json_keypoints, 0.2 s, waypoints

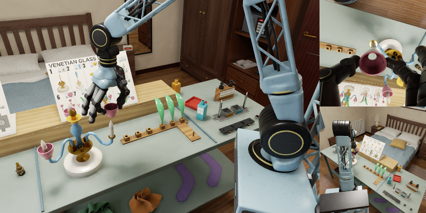R 662 -27 1165, 4 3 -100, 57 82 5, 46, tips 0 -36 175, 30 95 176, 0 33 178, -30 95 176. Base. Camera 283 652 1651, 22 -81 -54, -96 -27 1
{"arm": {"points": [657.2, -30.4, 1285.1, 643.3, -54.0, 1163.7, 681.0, -0.2, 1166.8], "thumb": [0.0, -36.0, 175.4], "index": [30.3, 94.6, 176.3], "middle": [0.0, 33.1, 177.7], "ring": [-30.3, 94.6, 176.1]}, "base": [0.0, 0.0, 0.000]}

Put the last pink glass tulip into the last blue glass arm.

{"arm": {"points": [662.1, -26.7, 1271.9, 653.2, -44.2, 1150.8, 682.6, -2.2, 1153.4], "thumb": [0.0, -22.2, 171.9], "index": [30.3, 95.1, 176.1], "middle": [0.0, 11.5, 171.8], "ring": [-30.3, 94.6, 176.0]}, "base": [0.3, 0.0, 0.000]}
